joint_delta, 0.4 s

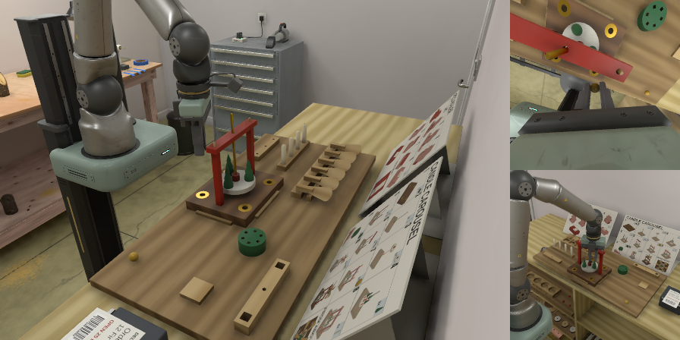R joints 6 8 -6 120 3 52 -40, 429 -77 1021, 0 2 -100, 45 -89 -2, 17. Torso joints 517. Base. Camera 903 -687 1381, -42 77 -48, 88 48 -1

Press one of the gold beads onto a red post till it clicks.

R418477537422495601788483 B500500500
